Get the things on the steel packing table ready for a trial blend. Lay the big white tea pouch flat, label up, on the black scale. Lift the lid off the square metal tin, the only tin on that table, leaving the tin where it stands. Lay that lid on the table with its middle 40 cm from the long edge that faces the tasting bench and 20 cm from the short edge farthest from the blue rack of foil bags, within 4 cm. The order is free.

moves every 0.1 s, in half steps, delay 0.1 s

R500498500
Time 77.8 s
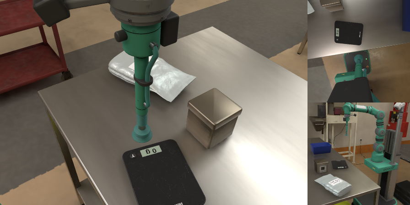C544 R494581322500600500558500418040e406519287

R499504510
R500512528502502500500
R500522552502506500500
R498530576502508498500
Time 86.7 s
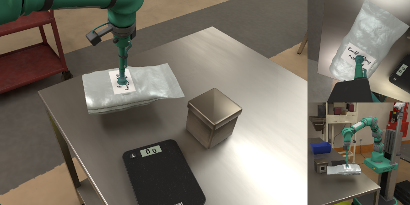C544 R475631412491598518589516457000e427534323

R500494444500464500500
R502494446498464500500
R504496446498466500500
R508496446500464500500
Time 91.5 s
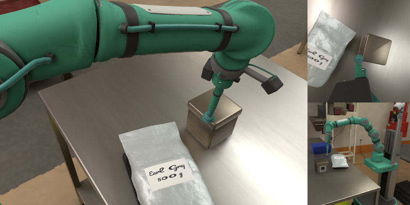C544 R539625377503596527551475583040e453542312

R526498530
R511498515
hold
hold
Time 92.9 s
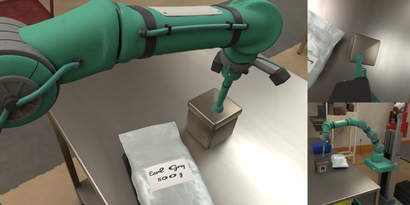C544 R544625382505596529550473582040e455545314

R498532500500498500500
R498534500
R498528500
R498518498
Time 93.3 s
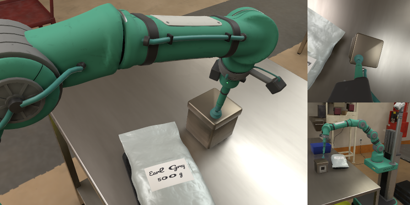C544 R544633382504596529549473583000e456546315

hold
hold
R498502498
hold
hold
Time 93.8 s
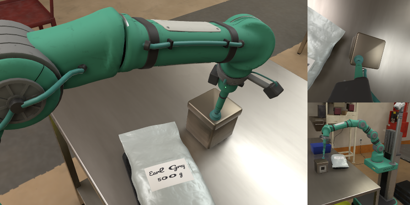C544 R543634382505596529549473583000e456546315

R498506498
R498508498
R498506498500500500500
hold
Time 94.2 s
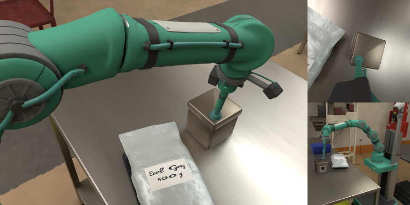C544 R543634382505596529549473583000e456546315

hold
R498508496
R498510496
hold
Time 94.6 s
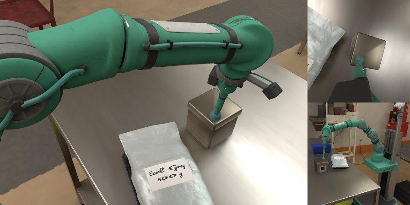C544 R543635382505596529549473583000e456546315

hold
hold
hold
hold
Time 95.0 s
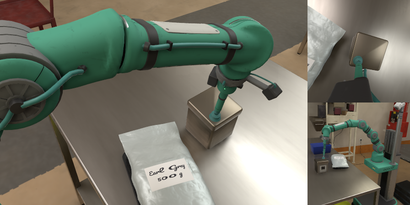C544 R543635382505596528549473583000e456546315

hold
hold
hold
hold
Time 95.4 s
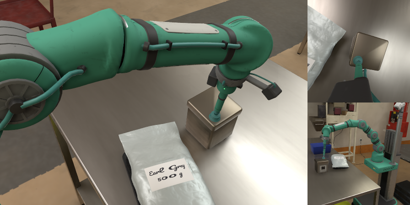C544 R543635382505596528549473583000e456546315

R500492500
R500480500
R504464502
R504460502
R502462500
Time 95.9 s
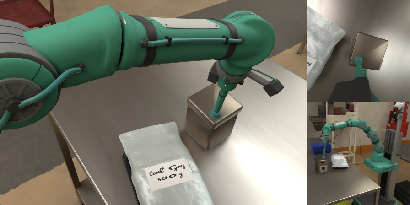C544 R543629382505596528549473583000e456545315

R502466500
R502480500
R502494502
hold
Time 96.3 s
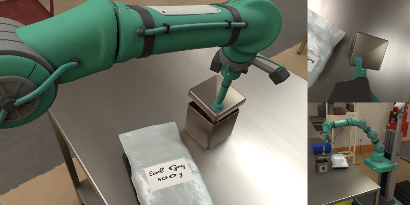C544 R543625382505596528549473583000e456545315

R502498502502500498500
hold
hold
R502502500502500500500
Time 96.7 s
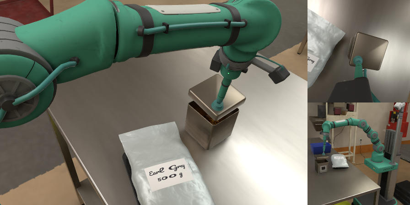C544 R543624382505596529549472583000e455545314

hold
R497496510
R492488525500502500500
R484484549500506500500
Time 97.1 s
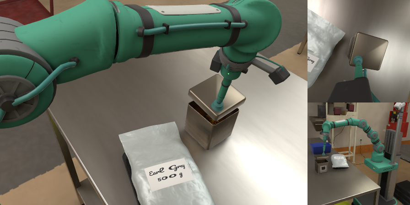C544 R542623384505596529549473583000e455545315

R476486572500508500500
R469490590500510500500
R468496600500510498500
R468496602500512498500
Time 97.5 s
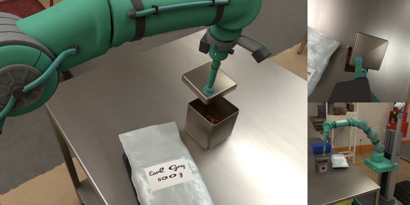C544 R536621402507596527555474579000e453548325

R466498602500512500500
R466500602498512500500
R466506602498514498500
R469510594500512498500
